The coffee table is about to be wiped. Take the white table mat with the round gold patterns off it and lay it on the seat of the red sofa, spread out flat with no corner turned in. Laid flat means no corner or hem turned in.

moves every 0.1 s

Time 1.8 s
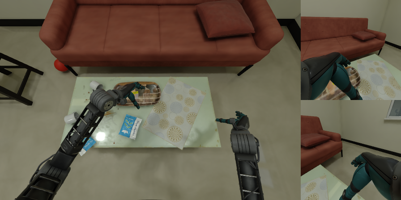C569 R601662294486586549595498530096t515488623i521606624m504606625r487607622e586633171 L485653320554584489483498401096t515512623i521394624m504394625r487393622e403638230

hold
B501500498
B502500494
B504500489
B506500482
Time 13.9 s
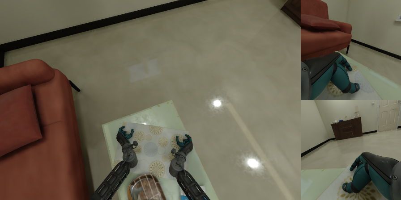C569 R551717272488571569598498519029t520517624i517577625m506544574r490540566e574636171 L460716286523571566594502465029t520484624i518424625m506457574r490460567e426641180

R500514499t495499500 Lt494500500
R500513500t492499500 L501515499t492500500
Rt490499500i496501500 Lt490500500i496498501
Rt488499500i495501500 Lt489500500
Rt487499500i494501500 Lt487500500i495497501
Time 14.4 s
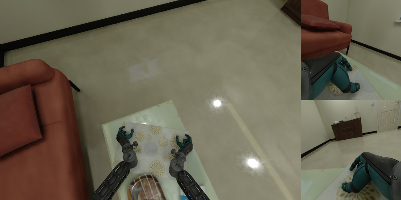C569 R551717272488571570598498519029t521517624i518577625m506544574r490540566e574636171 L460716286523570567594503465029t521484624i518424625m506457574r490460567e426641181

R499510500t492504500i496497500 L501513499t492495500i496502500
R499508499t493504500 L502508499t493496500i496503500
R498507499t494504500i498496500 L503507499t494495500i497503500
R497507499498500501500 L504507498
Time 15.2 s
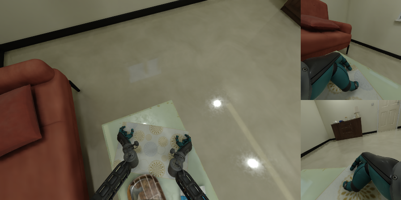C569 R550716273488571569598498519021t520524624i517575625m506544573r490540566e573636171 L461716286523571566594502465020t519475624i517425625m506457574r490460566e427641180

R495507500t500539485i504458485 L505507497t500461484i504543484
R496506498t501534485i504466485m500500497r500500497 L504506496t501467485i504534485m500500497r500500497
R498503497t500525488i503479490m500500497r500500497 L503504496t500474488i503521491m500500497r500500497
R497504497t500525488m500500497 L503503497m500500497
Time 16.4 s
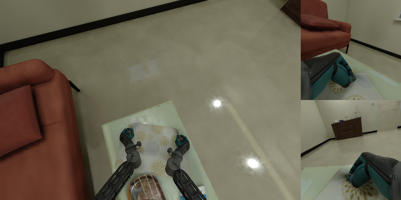C569 R547717273488571569598498519000t519541621i517556622m506545563r490541556e570637172 L465716286524572566594501465000t519460622i517445622m506455563r490458556e429641180

R496503498r499502499 Lm500499499r500499499
Lt502467481
Ri506469482 Lt502466481i507531482
Rt502531482
hold
Rt502532482 Lt502465480i507531481
R498501498 L501502498
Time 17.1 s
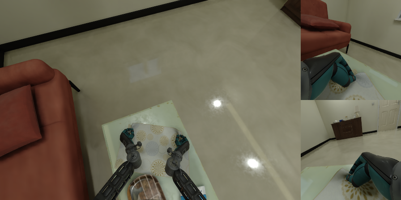C569 R546717273488572569598498519000t519542622i517556623m506545563r489543556e570637172 L465716285524572566594501465000t519460623i517446623m506455562r490457555e430641180

R498498498499500501500 L501499498499500499500
R498491498499500502500i506468482 L501493498
R499483500 L502484499499500498500
R499473502500499502500t501527487i505474487e511494494 L502474501t501471485i505526486e490496495
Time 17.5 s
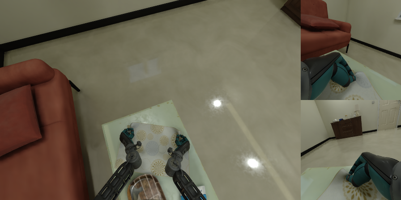C569 R545712273486572568598501519000t519541622i517555623m506545563r489543556e571636170 L466712285525572565594499465000t519460623i517446623m506455562r490457555e429640179

R499464505500499502500t499521491i503480491m500501498r500501499e515493494 L502465504500500498500t499478491i503519492m500500499r500499499e482497499
R500456508t498514495i502486495m500501499e513492492 L502457506t498484494i502513495e483497498
R501450511500499501500t499515494e508492491 L502450508e491496495
R502445511e507493491 L502446508t498483493i501514494r500500501
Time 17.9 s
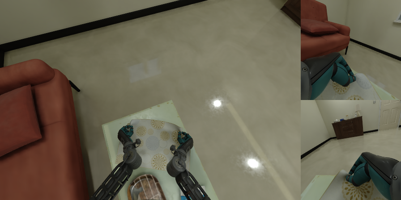C569 R545694276483572567598503521000t518540623i516555624m506546561r489544555e575633167 L467694287526572564593498465000t518460624i516446624m506455562r490456555e424639177

R502443511501498500500t500520492i504481492m500499501r500499501 L502444509m500500501
R502443513501498500500t499519492i503483492 L502443510e501500499
R502443514501498500500t500520491i504482492 L502443511501501499500e495503508
R502445517501498500500t499516493i503485494 L502445514e493506517
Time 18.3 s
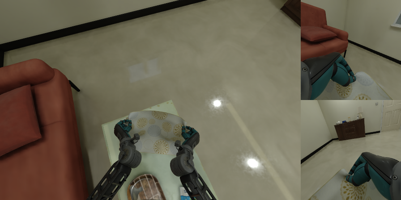C569 R546671281481571567597503524000t518540623i516555624m506545562r489543556e577631165 L467671291527571564593497464000t519460624i517446624m506455562r490456556e424639177

R503450521501497500500 L502450517t499481492i502516493e501509520
R505456529501496500500 L503455523501500500500t499483493i502514494e506511528
R507462536501495500500 L505462528e504513538
R508467544501494500500 L506468534501501500500e499513549
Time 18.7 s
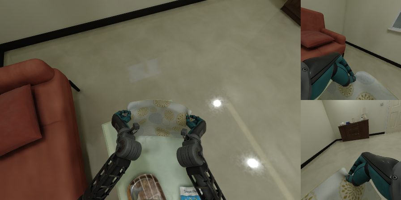C569 R548654293477571567596503529000t519540624i517555624m506545562r489543556e576636173 L469654300528571565593497464000t519460624i517446624m506455562r490456556e424643188

R507472550501494501500 L505473539502501500500e497511555
R508475554502493501500 L506476541e495507559
R509476554502493500500 L506476541501501499500e499503557
R510476554502492500500t499521491i503481491 L507476541501501499500e499499556
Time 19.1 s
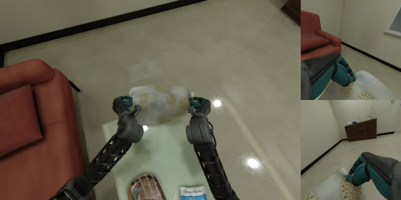C569 R551644314471569566592502539000t519540624i517555624m506545562r489543556e577644193 L472644316529569566593497462000t519460623i517446624m506455562r490456556e423646211

R509477553501492501500t500525489i504478489 L507477541501501499500e502497552
R509476553501493501500t501528486i505474486 L506477541502501500500e499492553
R508476553501493501500t501532483i506471484 L506477541e502491548
R508478549501493500500t502535480i507468481 L505479537501501499500e503489542
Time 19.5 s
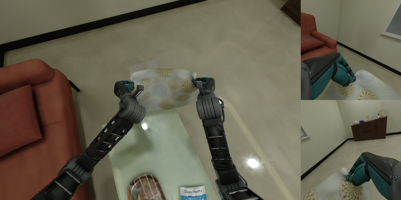C569 R554634336463568563588503548000t519541624i516555624m506545562r489543556e579645215 L474634333530568567592498461000t519460623i517446624m506455562r490456556e424644232

R507482542501494500500t502536478i507466479 L506482532501502499500e501488536
R506486531501496500500t502537478 L504486524e498489529
R503491521501497501500 L502491516e499492519
R501495511t501531484i506471484 L501495508
